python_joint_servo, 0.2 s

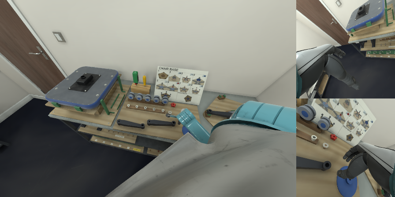R joints -26 14 11 124 -16 -81 65, 257 -427 109, 0 -1 -100, 40 -91 1, 43, tips 15 17 124, 21 76 125, 4 76 125. L joints -8 54 30 130 58 -89 17, 366 422 349, 0 0 -100, -100 0 0, 96, tips 15 12 123, 21 -106 124, 4 -106 125. Torso joints 444. Base. Head -34 48. Camera 95 -44 719, 55 -37 -74, -56 -83 0
right.servo_j([-0.450, 0.248, 0.200, 2.163, -0.282, -1.420, 1.136])
right.gripper.move(0.043)
right.move_thumb(0.015, 0.017, 0.124)
right.move_index(0.021, 0.076, 0.125)
right.move_middle(0.004, 0.076, 0.125)
left.servo_j([-0.138, 0.946, 0.528, 2.260, 1.007, -1.546, 0.293])
left.gripper.move(0.096)
left.move_thumb(0.015, 0.012, 0.123)
left.move_index(0.021, -0.106, 0.124)
left.move_middle(0.004, -0.106, 0.125)
torso.move(0.444)
base.move(0.000, 0.000, 0.000)
head.move(-0.595, 0.838)

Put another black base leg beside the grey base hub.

right.servo_j([-0.371, 0.271, 0.058, 2.133, -0.283, -1.371, 1.042])
right.gripper.move(0.044)
head.move(-0.593, 0.838)
